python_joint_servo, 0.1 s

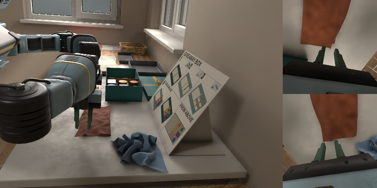R joints 124 26 -86 104 92 -94 -12, 484 -76 46, -4 1 -100, 100 0 -4, 29. L joints 124 39 -86 111 92 -94 -17, 482 156 46, -4 0 -100, -100 -2 4, 29. Torso joints 265. Base. Camera 552 -815 444, 15 92 -35, 99 -14 7
right.servo_j([2.165, 0.455, -1.497, 1.819, 1.602, -1.636, -0.207])
right.gripper.move(0.029)
left.servo_j([2.167, 0.681, -1.499, 1.931, 1.609, -1.639, -0.295])
left.gripper.move(0.029)
torso.move(0.265)
base.move(0.000, 0.000, 0.000)

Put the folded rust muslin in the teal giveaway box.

right.servo_j([2.195, 0.483, -1.483, 1.839, 1.626, -1.655, -0.212])
left.servo_j([2.191, 0.672, -1.482, 1.933, 1.620, -1.656, -0.152])
left.gripper.move(0.032)
